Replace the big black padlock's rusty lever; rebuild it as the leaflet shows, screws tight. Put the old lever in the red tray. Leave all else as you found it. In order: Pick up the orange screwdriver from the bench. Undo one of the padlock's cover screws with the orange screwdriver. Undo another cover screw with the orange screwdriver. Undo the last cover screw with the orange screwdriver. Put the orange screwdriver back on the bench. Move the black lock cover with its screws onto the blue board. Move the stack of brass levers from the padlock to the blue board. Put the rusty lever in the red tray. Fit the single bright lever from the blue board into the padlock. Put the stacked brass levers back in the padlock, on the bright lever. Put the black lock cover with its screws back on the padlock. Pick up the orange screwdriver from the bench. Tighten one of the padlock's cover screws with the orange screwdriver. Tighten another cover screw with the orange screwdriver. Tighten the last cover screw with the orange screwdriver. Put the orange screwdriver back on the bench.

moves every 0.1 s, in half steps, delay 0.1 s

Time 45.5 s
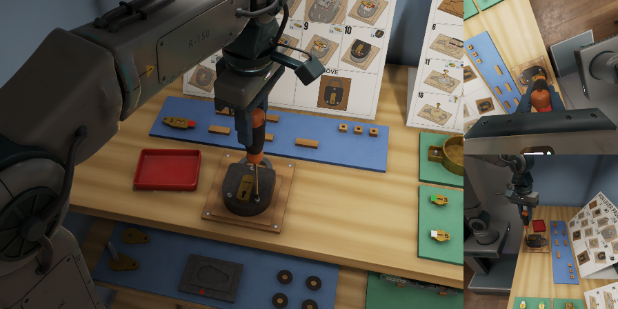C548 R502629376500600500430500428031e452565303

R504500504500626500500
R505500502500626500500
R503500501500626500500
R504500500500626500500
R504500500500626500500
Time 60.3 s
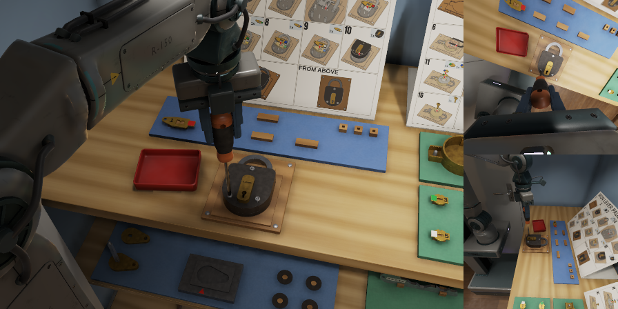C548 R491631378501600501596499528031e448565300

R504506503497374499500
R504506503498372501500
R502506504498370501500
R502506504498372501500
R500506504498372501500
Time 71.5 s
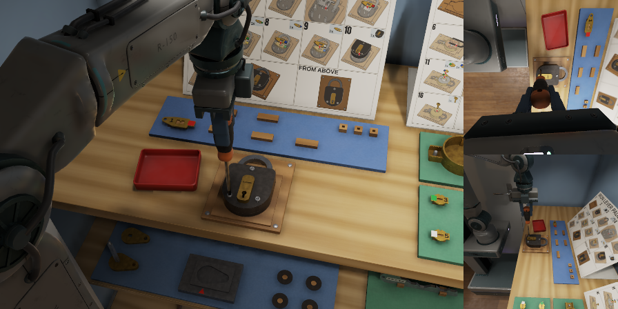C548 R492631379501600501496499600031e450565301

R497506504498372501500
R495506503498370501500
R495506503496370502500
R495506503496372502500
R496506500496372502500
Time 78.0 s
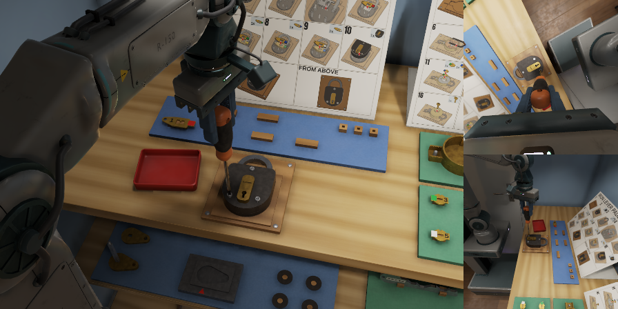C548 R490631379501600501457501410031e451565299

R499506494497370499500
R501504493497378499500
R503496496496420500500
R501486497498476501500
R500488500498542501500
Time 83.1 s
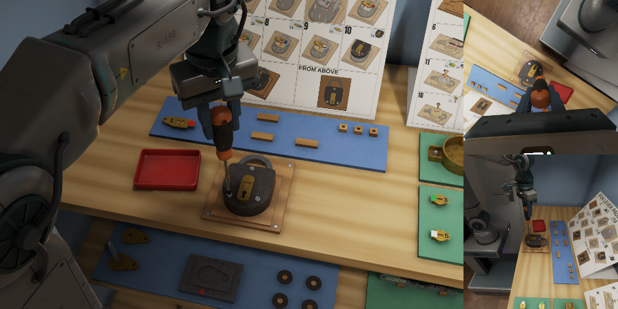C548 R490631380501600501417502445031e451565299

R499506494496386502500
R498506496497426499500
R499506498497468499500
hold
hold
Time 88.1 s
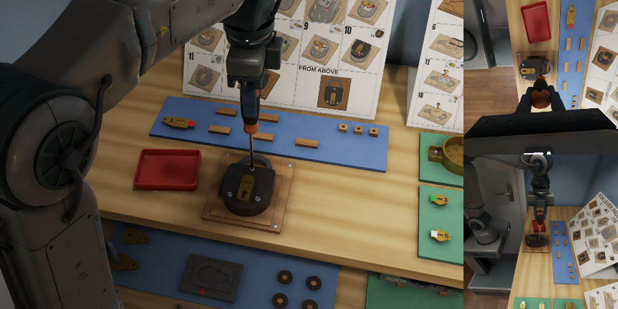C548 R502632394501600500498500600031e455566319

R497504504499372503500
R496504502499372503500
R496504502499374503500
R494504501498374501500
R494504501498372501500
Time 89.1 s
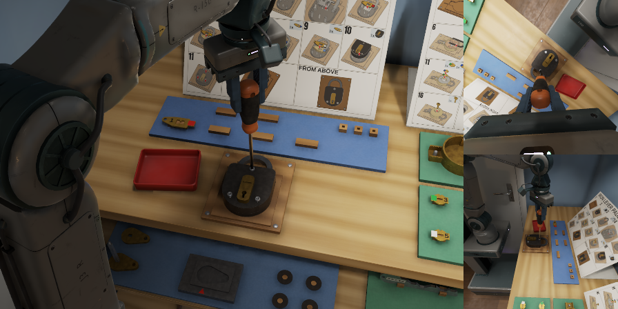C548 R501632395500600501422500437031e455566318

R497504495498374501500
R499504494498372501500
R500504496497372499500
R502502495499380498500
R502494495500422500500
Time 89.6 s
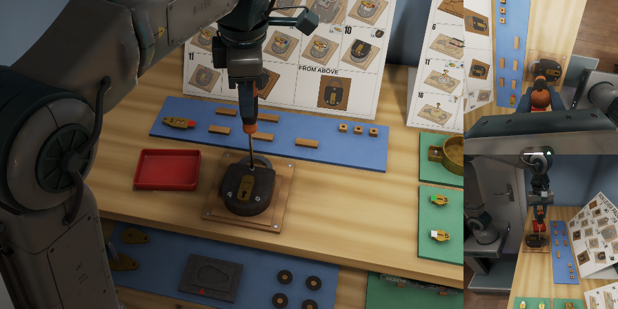C548 R500631393500600500520500402031e455566317

R501484497500476500500
R500484500499544498500
R497494504499594498500
R500502504498620501500
R500502504500626500500
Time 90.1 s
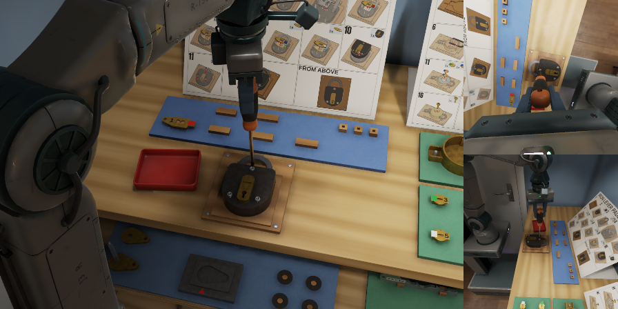C548 R500630394500600500480500402031e455566318

R503500505500626500500
R502498504500626500500
R504500503500626500500
R504500503500626500500
R505500502500626500500
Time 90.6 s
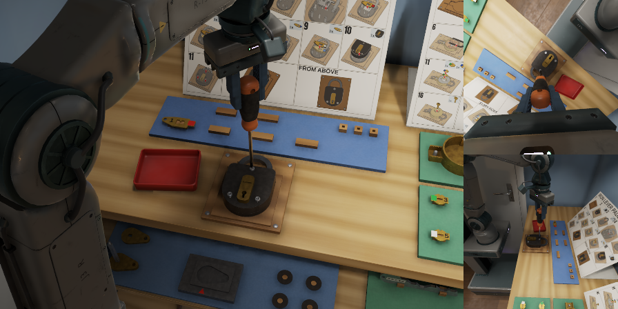C548 R501630395500600500403500474031e455566319

R504498500500626500500
R504500500500626500500
R504500498500626500500
R505500497500628500500
R503498496500628500500
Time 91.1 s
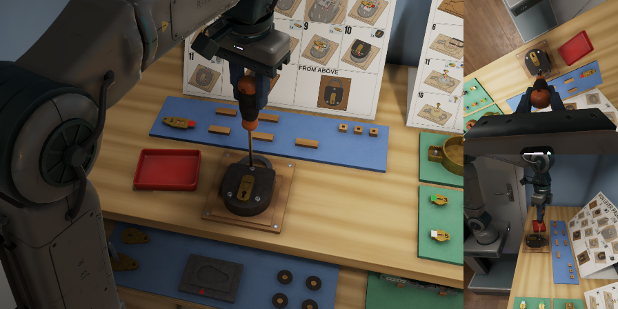C548 R502630394500600500434500575031e455566319

R503498496500626500500
R502500495500626500500
R500500496500626500500
R498500496500626500500
R498500496500626500500
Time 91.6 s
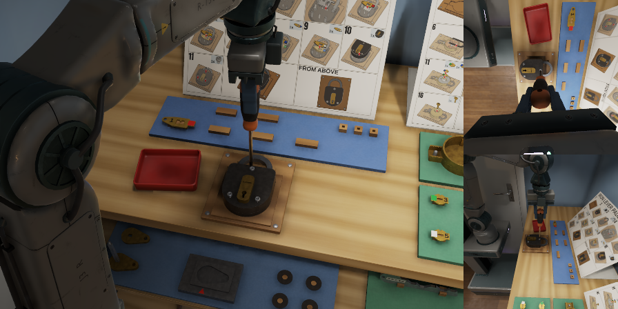C548 R502630393500600500538500592031e455566319

R498500496500626500500
R497498495500626500500
R496500497500618500500
R499508498500578500500
R499514498500532500500
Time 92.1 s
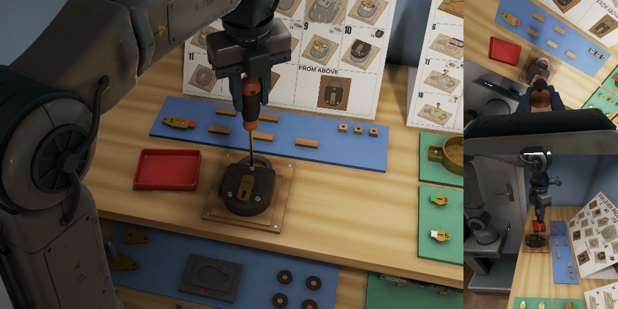C548 R502630393500600500598500519031e455566318

R500512500
R500506500500500500500
hold
hold
R501504502500450500500
R502504504500402500500
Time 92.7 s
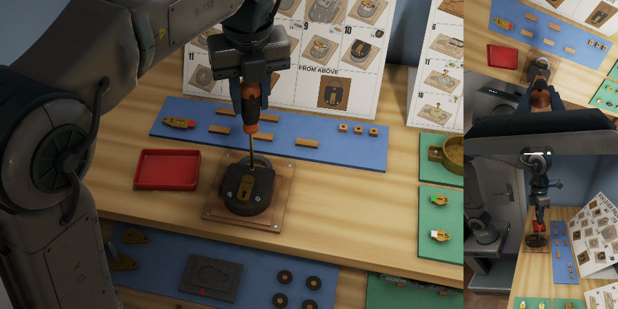C548 R502631392500600500598500518031e455566318

R502504504500374500500
R502504504500372500500
R502504504500372500500
R501504506498372501500
R501504506498372501500
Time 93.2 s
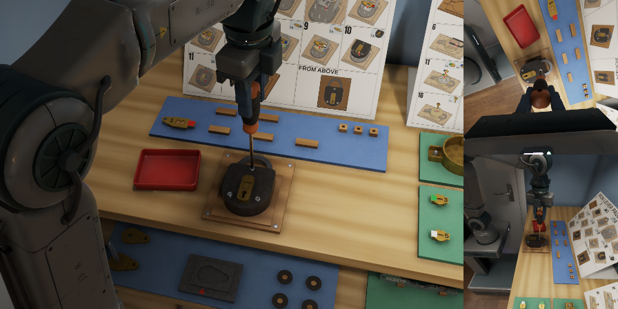C548 R502631393501600500531499595031e455566319

R498504505499370503500
R497504504499370503500
R496504504498372501500
R495504503498372501500
R496504500499372503500
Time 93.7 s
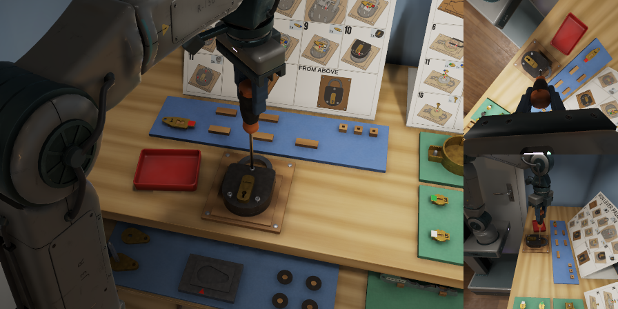C548 R502631395501600500429501570031e455566319

R496504500499372503500
R495504498498372501500
R493504499498370501500
R496504497498370501500
R496504497498372501500
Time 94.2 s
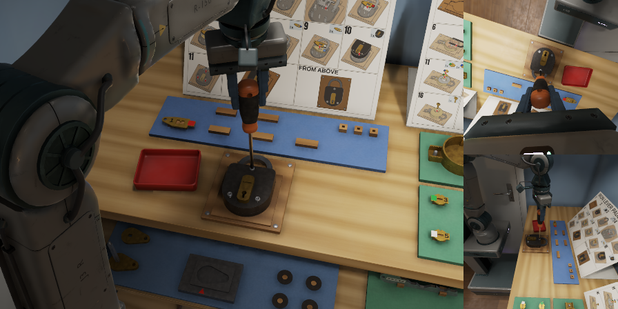C548 R501631395500600501406501467031e455566318

R496504496498372501500
R497504495498372501500
R499504494498372501500
R500504496498372501500
R500502496497378499500
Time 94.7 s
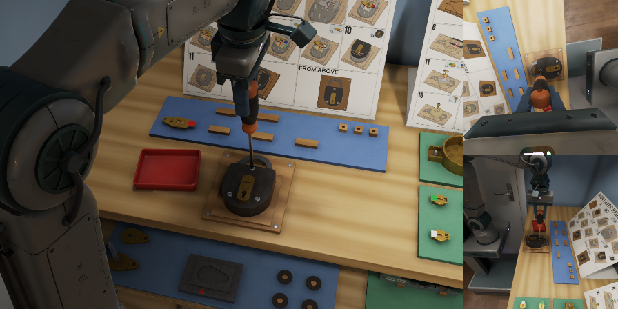C548 R500631394500600501487501401031e455566317

R501494497497420499500
R501484497498474501500
R500486500500542500500
R499494503500594500500
R500502504500622500500
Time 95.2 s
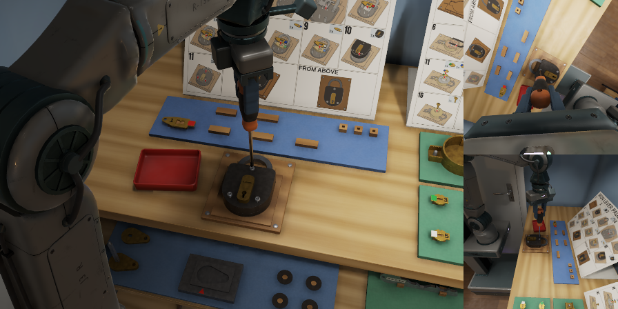C548 R500629393500600500512500401031e455566317

R500500504500626500500
R502500504500626500500
R502498504500626500500
R504500503500626500500
R504500503500626500500
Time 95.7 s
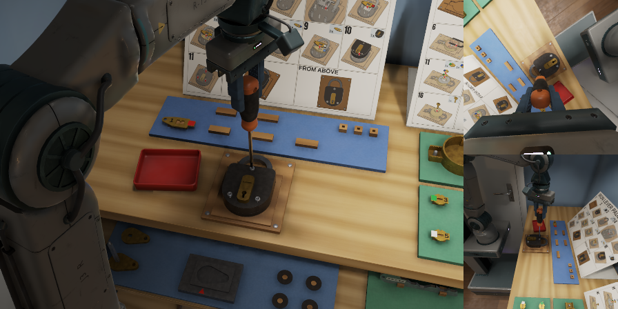C548 R501629394500600500417500444031e455566318

R505500502500626500500
R505500502500626500500
R504500500500626500500
R504498498500626500500
R503498496500626500500
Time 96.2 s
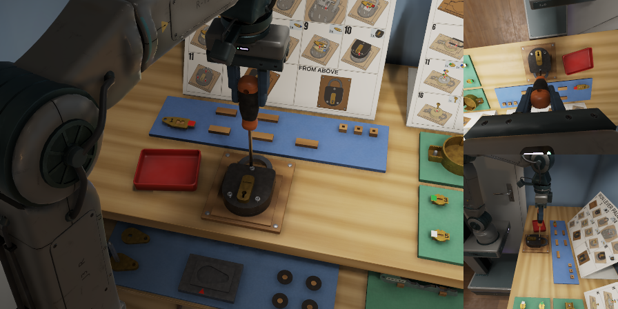C548 R502630395500600500413500549031e456566319

R503500496500626500500
R503500496500628500500
R503500496500628500500
R500498496500626500500
R499500494500626500500
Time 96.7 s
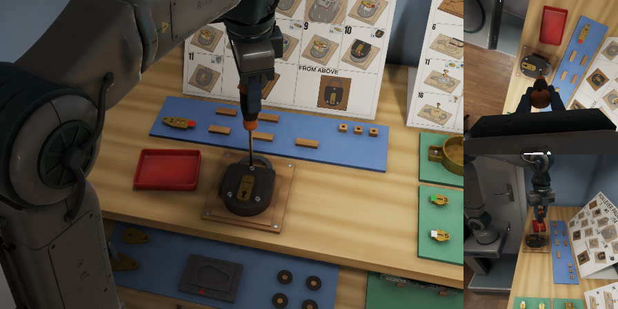C548 R502630394500600500506500600031e455566319

R499500494500626500500
R498500496500626500500
R496498497500626500500
R496500497500618500500
R498508496500578500500
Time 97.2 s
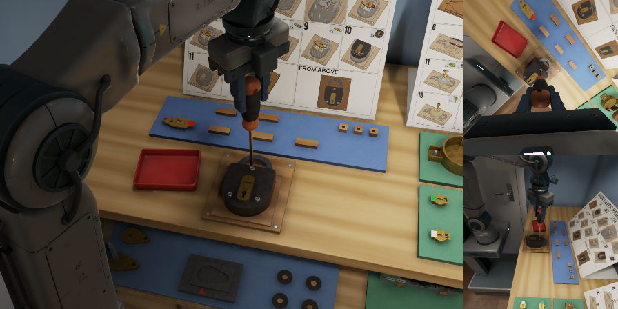C548 R502630393500600500592500540031e455566318

R500514500500532500500
R500512500
R500506500
R500504500500500500500
hold
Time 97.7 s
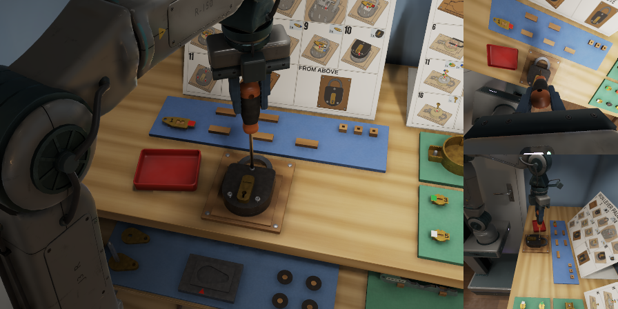C548 R502631392500600500599500516031e455566318

hold
R501504502500450500500
R504504503500402500500
R502504504498374501500
R502504504498372501500
R502504504500372500500
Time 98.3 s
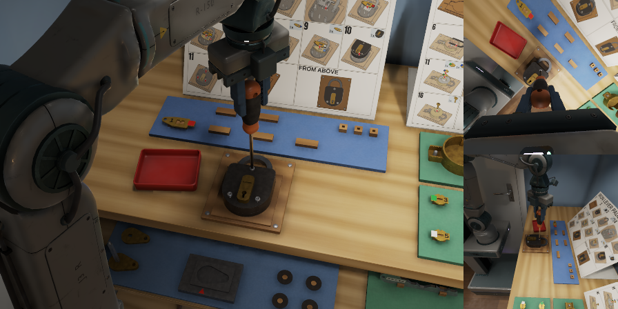C548 R502631393500600500569500573031e455566318

R500504504499372503500
R500504504499372503500
R498504505498370501500
R496504504499370503500
R496504504498372501500
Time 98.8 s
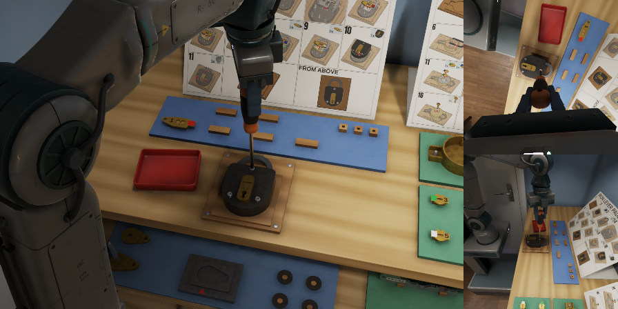C548 R502631394501600500465500594031e455566319

R495504503499372503500
R494504501499372503500
R494504501499372503500
R494504501498372501500
R495504498498370501500
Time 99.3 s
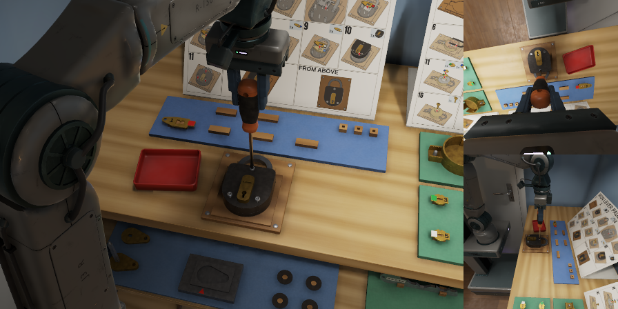C548 R501631395501600501401501511031e455566319

R495504498498370501500
R496504496498372501500
R497504495498372501500
R497504495498372501500
R500504496496372502500
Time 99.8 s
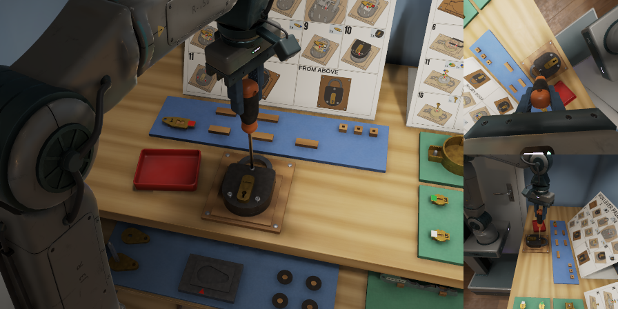C548 R500631394500600501446501416031e455566317

R500504496498372501500
R500502496498380501500
R500494496498420501500
R499484498497474499500
R500486500500542500500
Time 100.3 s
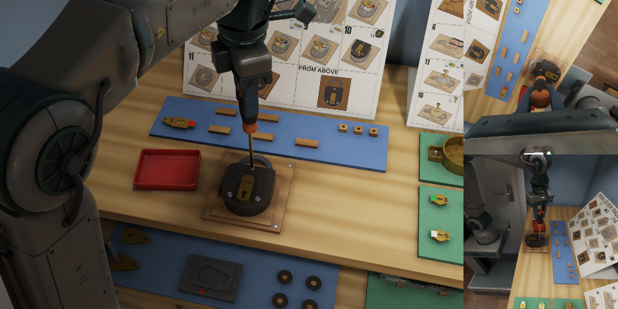C548 R500631393500600500532500405031e455566317

R499494503500594500500
R500502504500620500500
R500500504500626500500
R500500504500626500500
R502498504500626500500
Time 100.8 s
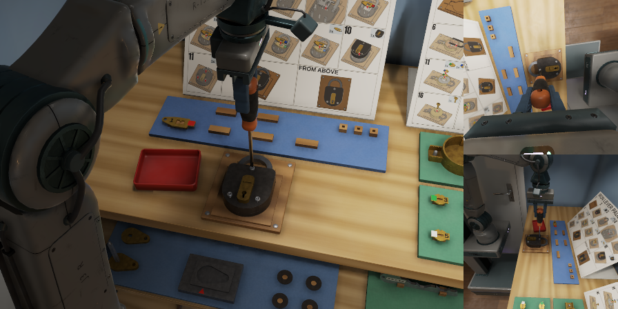C548 R500629394500600500449500414031e455566318

R504500504500626500500
R505498502500626500500
R505500502500626500500
R504500500500626500500
R504500500500628500500
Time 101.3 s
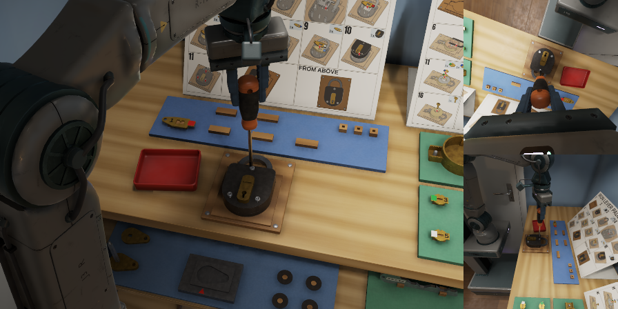C548 R501629395500600500400500507031e456566319

R504500498500628500500
R504500498500626500500
R503500496500626500500
R502498495500626500500
R502498495500626500500
